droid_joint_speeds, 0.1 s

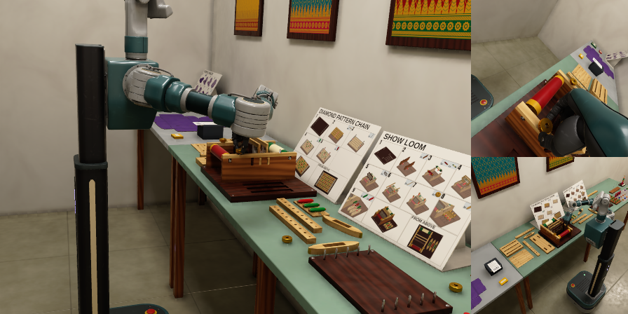R joints 78 48 -82 113 108 -65 -46, 417 -33 945, 0 0 -100, -25 97 0, 11, tips 16 29 124, 15 66 125, 7 45 62, -10 42 56, -22 41 51. Torso joints 674. Base. Camera -181 -1612 1348, 33 91 -25, 94 -33 5

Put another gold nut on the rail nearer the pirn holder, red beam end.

[0.01, -0.03, 0.00, -0.03, 0.00, 0.00, 0.00, 1.00, 0.000, 0.000, 0.000, 0.000, 0.000, 0.000, 0.000, 0.000, 0.000, 0.000, 0.000, 0.000, 0.000, 0.000, 0.000, 0.000, 0.000, 0.000, 0.00]
